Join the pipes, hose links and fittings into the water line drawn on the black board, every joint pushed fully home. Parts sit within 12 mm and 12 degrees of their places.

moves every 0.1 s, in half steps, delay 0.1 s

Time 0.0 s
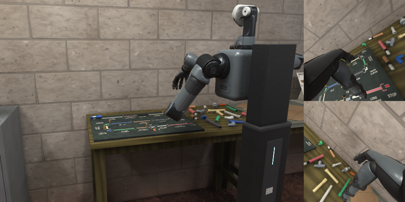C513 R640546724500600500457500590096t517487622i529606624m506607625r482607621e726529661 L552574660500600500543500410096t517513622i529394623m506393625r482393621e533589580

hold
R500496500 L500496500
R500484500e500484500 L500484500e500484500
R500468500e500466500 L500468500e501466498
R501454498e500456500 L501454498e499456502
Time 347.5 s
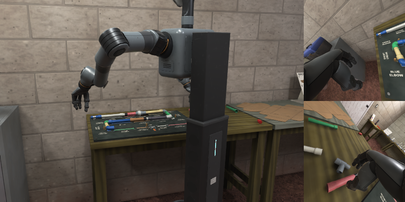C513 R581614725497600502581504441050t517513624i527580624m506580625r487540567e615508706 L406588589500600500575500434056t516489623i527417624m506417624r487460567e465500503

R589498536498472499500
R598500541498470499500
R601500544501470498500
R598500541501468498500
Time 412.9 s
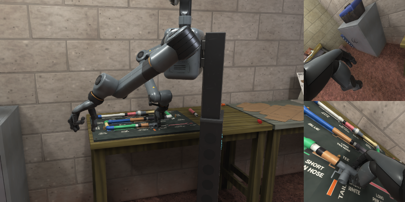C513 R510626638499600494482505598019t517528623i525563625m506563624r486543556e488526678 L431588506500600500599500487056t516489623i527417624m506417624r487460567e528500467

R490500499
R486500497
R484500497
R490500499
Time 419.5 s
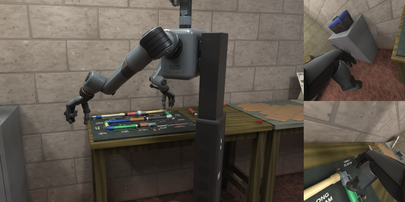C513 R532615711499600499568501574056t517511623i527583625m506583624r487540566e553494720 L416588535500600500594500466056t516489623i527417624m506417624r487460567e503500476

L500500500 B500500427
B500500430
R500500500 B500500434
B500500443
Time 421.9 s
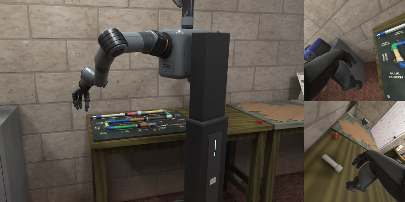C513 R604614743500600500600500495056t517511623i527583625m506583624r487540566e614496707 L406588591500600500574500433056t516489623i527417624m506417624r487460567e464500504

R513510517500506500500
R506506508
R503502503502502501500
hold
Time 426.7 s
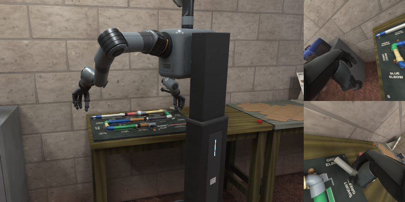C513 R548622712501600500562500578018t517528623i525563624m506563624r486543556e579505714 L406588591500600500574500433056t516489623i527417624m506417624r487460567e464500504

R501514498
R500504500
hold
hold
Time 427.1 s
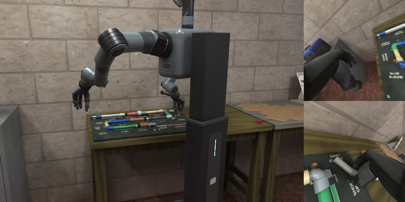C513 R547626712501600500561500579018t517528623i525563624m506563624r486543556e577508713 L406588591500600500574500433056t516489623i527417624m506417624r487460567e464500504

hold
Rt501510497i500495498m500495498
Rt500501500i500499500m500499500
Rt500499500i500501500m500501500
Rt500499500i500502500m500502500
Rt500499500i500502500m500502500
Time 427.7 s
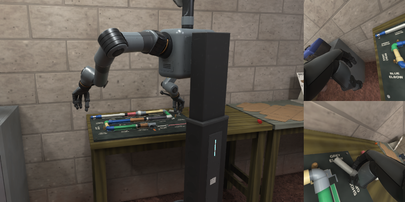C513 R547626712501600500561500579021t517526623i525564624m506564624r486543556e577508713 L406588591500600500574500433056t516489623i527417624m506417624r487460567e464500504

Rt500498500i500503500m500503500
Rt500492500i501509500m500509500r500499504
Rt500488500i501514500m500514500r500499505
Rt500491500m500511500r500499505
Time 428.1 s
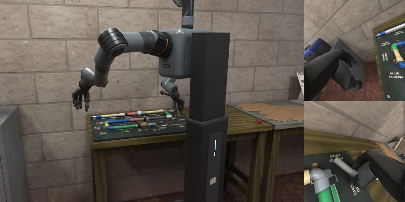C513 R547626712501600500561500579029t517523623i525568624m506569624r486542557e577508713 L406588591500600500574500433056t516489623i527417624m506417624r487460567e464500504

Rt500495500r500499505
Rr500499505
Rr500499504
hold
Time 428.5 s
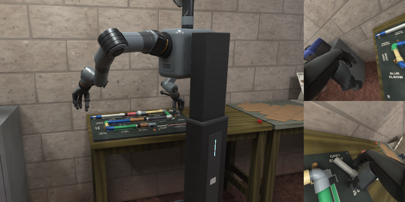C513 R547626712501600500561500579049t517514623i527580624m506580624r487541564e577508713 L406588591500600500574500433056t516489623i527417624m506417624r487460567e464500504

Rr500500501
hold
hold
R499490502
R497470501
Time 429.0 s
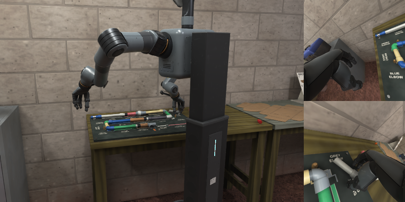C513 R547626712501600500561500579050t517513623i527580624m506580624r487540566e577508713 L406588591500600500574500433056t516489623i527417624m506417624r487460567e464500504

R491456507
R482452515
R477462517
R477480517
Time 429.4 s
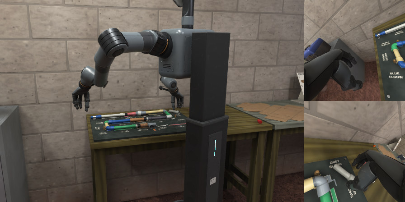C513 R545616714500600500561500579050t517513623i527580624m506580624r487540566e579502714 L406588591500600500574500433056t516489623i527417624m506417624r487460567e464500504

R481492517
R488496511
R494498504
R497500501
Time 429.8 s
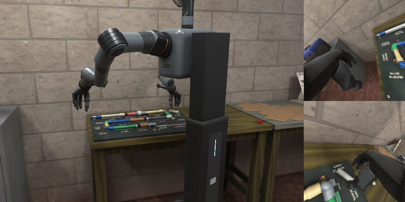C513 R541614717501600500561500579050t517513623i527580624m506580624r487540566e579500714 L406588592500600500574500433056t516489623i527417624m506417624r487460567e464500504

hold
hold
R501514498501504503500t500503500i500498500m500497500
R501530496501510503500t500505500i500495500m500495500
R501538498501510503500t500505500m500495500
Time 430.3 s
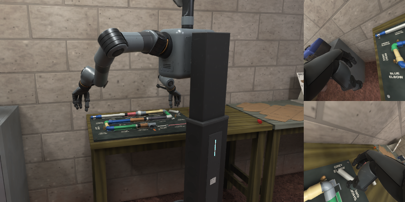C513 R541616717500600500562500578049t517514623i527579624m506579624r487540566e578501714 L406588591500600500574500433056t516489623i527417624m506417624r487460567e464500504

R502538501502506501500t500504500i500496500m500495500
R503534499500504500500t500504500i500496500m500495500
R501526498i500496500m500495500
R500516500t500504500i500496500m500495500
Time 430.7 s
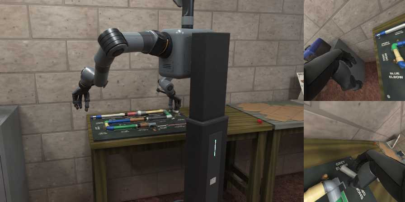C513 R541624716499600501567500575037t517519623i526574624m506572624r487540566e576508713 L406588592500600500574500433056t516489623i527417624m506417624r487460567e464500504

R500508500t500504500i500496500m500495500
Rt500504500i500497500m500495500
Rt500504500i500496500m500495500
Rt500504500m500495500
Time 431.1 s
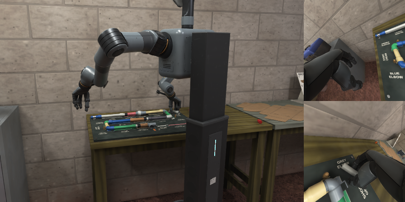C513 R541626716499600500567500574027t517524624i526569624m506566624r487540566e575509713 L406588591500600500574500433056t516489623i527417624m506417624r487460567e464500504

Rt500504500i500496500m500495500
Rt500504500i500497500m500495500
Rt500502500i500497500m500499500
Rt500499500i500496501
